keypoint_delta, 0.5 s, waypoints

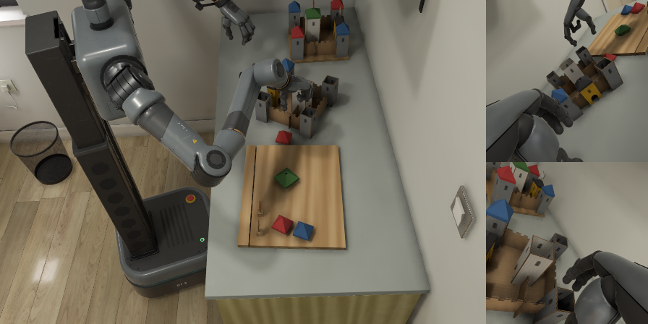R 87 1067 1130, 0 100 1, 84 -1 55, 66, tips 17 5 123, 27 88 125, 6 88 124, -13 41 67. L -105 1041 1467, 1 100 0, -86 0 51, 45, tips 17 -16 123, 26 -78 124, 6 -78 124, -15 -78 121. Base. Camera 1232, -6 77 64, 100 8 0

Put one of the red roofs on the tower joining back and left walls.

R473507484491500548510500454t500501500i500501500m500500500r500500500 L500500500496500502504500498t500500500i500500500m500500500r500499500 B500500500
